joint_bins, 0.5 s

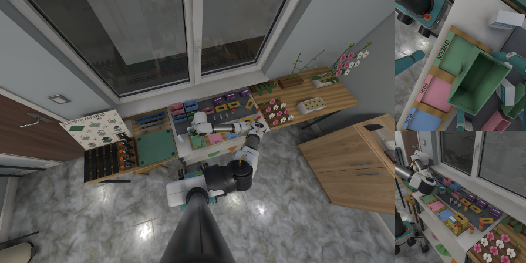R joints 50 45 -70 137 64 -102 81, 384 -111 909, -1 3 -100, 100 5 0, 142, tips 0 -81 199, 65 37 199, -66 39 199. Torso joints 430. Base. Camera 36 -20 1929, 35 -8 -93, -22 -97 0

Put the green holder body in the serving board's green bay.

116 128 118 118 109 141 123 185 128 128 128 128 128 128 128 128 128 128 128 128 128
